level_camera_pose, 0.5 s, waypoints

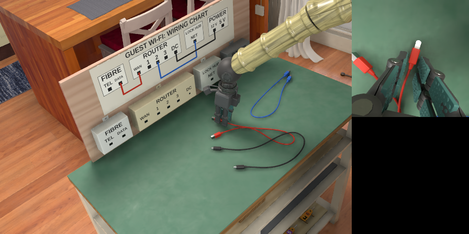R 53 945 1078, -14 99 9, 53 0 85, 21. Camera 970, -9 64 76, 99 13 0
R513736520486599509553500585021

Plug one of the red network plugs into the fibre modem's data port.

R513738519486599509553500585001
